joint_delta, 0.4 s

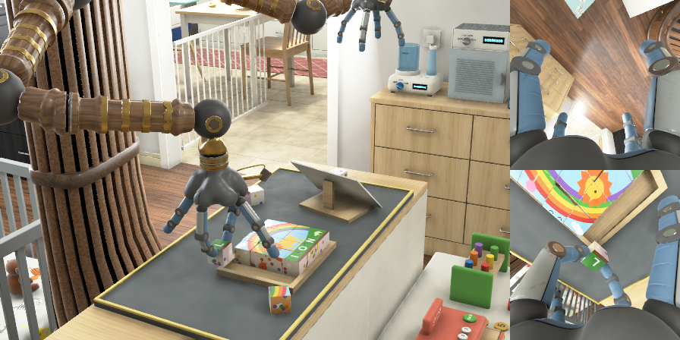R joints 80 71 -106 110 66 -82 130, 555 -447 89, 0 0 -100, -10 -100 0, 36, tips 0 -28 179, 132 0 168, 0 28 179, -135 0 167. L joints 14 65 60 81 -58 -112 9, 575 755 290, 0 0 -100, 0 -100 0, 195, tips 0 110 179, 110 0 179, 0 -110 179, -110 0 179. Torso joints 467. Base. Camera 1180 -1656 801, -38 85 -37, 92 39 -4

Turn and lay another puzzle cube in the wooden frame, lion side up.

R470497567414593512417485t500503499i500500500m500494497r497500498 L500500500499500500501500 B500500500
